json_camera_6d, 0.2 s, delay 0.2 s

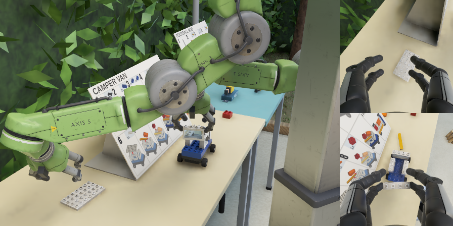R 73 31 1126, 7 57 82, 99 6 -12, 43, tips 18 -29 147, 18 29 147, -18 36 147, -18 -36 147. L -282 152 976, 4 45 89, 100 2 -5, 60, tips 18 38 147, 18 -38 147, -18 -38 147, -18 38 147. Base. Camera 629, 0 -92 -40
{"right": {"position": [0.073, 0.031, 1.126], "rotation": [0.119, -0.820, 0.559, 0.991, 0.060, -0.122], "gripper": 0.043, "thumb": [0.018, -0.029, 0.147], "index": [0.018, 0.029, 0.147], "middle": [-0.018, 0.036, 0.147], "ring": [-0.018, -0.036, 0.147]}, "left": {"position": [-0.282, 0.152, 0.976], "rotation": [0.043, -0.892, 0.450, 0.998, 0.022, -0.053], "gripper": 0.060, "thumb": [0.018, 0.038, 0.147], "index": [0.018, -0.038, 0.147], "middle": [-0.018, -0.038, 0.147], "ring": [-0.018, 0.038, 0.147]}, "base": [0.000, 0.000, 0.000]}

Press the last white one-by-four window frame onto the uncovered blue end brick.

{"right": {"position": [0.076, 0.021, 1.138], "rotation": [0.298, -0.805, 0.513, 0.936, 0.141, -0.323], "gripper": 0.044, "thumb": [0.018, -0.030, 0.147], "index": [0.018, 0.030, 0.147], "middle": [-0.018, -0.006, 0.132], "ring": [-0.018, 0.006, 0.132]}, "left": {"position": [-0.283, 0.152, 0.976], "rotation": [0.043, -0.892, 0.450, 0.998, 0.022, -0.053], "gripper": 0.060, "thumb": [0.018, 0.038, 0.147], "index": [0.018, -0.039, 0.147], "middle": [-0.018, -0.037, 0.147], "ring": [-0.018, 0.037, 0.147]}, "base": [0.000, 0.000, 0.000]}
